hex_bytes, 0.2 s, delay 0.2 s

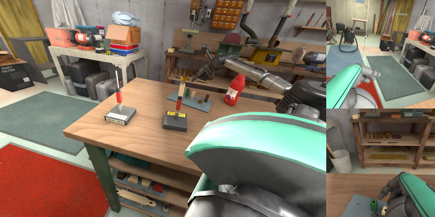R 218 249 721, -51 81 28, 50 1 87, 17, tips 15 24 124, 15 69 126, 7 43 74, -10 40 66, -21 39 59. L -344 86 111, 10 66 75, 95 15 -27, 96, tips 15 12 123, 21 -106 124, 4 -106 125, -13 -107 122, -28 -104 102. Base. Head -52 30. Camera 1321, 5 56 83, 100 -9 0

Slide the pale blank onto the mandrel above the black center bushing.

74884C8E6800800800D30800800800800800800800800800800800800800800800800800800800800800000800800800800800800800800800800800800800800800800800800800800
